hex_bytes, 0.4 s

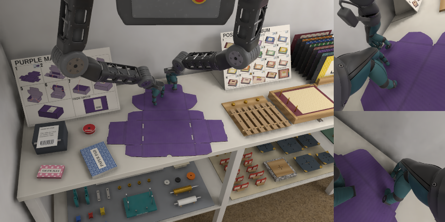R 49 908 1225, 4 99 -12, -34 13 93, 25, tips 16 17 107, 17 70 105, 6 44 74, -10 40 67. L -19 891 1099, 2 100 0, -45 1 -89, 36, tips 16 -13 124, 16 -85 125, 6 -44 73, -10 -40 65. Base. Camera 908, 2 66 75, 100 -3 0

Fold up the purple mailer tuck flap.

8167A77FF800800800BC48008008007F58248118008008008008008008008008008008008007F1800800800800800800800800800800800800800800800
